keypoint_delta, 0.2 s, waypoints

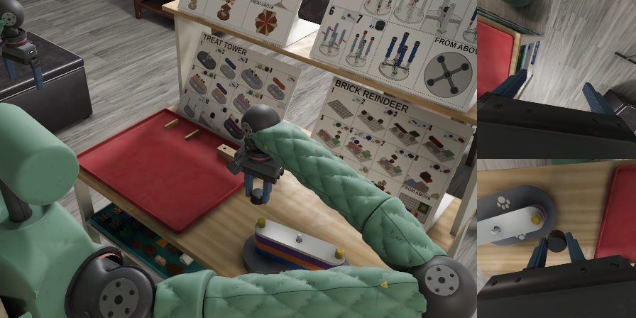R 54 834 947, 0 100 0, -86 -1 51, 36. L -639 763 1384, 0 100 0, -86 0 52, 110. Camera 989, 1 61 79, 100 -1 0

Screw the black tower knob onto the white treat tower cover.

R570490431496500516504500481 L500500500499500501499500501
